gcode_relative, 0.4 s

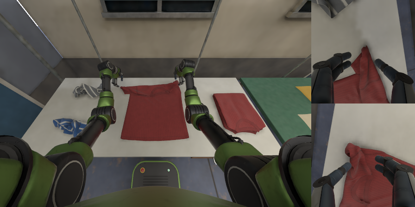R 800 -198 879, 9 -7 -99, -90 -43 -5, 56, tips 0 -37 145, 12 36 146, -12 36 147. L 787 321 873, 9 8 -99, 91 -42 5, 55, tips 0 36 145, 12 -36 146, -12 -36 147. Base. Head 0 55. Camera 108 0 1523, 57 0 -82, 0 -100 0

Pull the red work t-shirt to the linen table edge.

T1 G91 G1 X-1.6 Y-0.3 Z4.5 A0.0 B0.0 C0.0 S55.4
T2 G91 G1 X-1.5 Y0.4 Z4.5 A0.0 B0.0 C0.0 S55.1
